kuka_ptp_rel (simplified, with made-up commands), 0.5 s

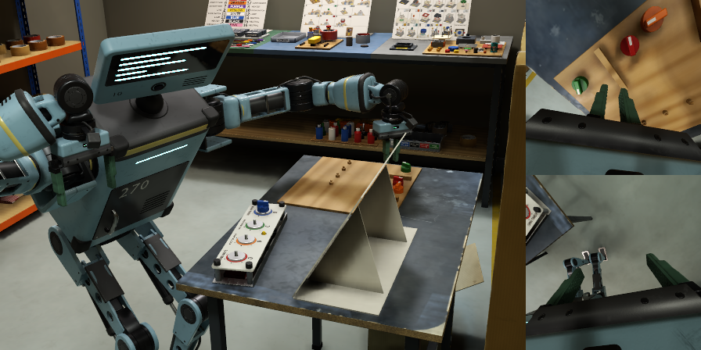R joints 160 69 -81 126 -53 115 -114, 337 -317 264, 0 -1 -100, 0 -100 1, 109. L joints 129 81 -87 69 -91 96 138, 463 666 70, -1 -1 -100, -50 -86 1, 21. Torso joints 265. Base. Camera 1451 -956 776, -64 67 -37, 74 68 -4

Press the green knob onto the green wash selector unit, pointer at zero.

L: PTP_REL {A1 -1.16, A2 -8.91, A3 0.47, A4 -25.52, A5 -1.55, A6 -1.95, A7 -1.32}
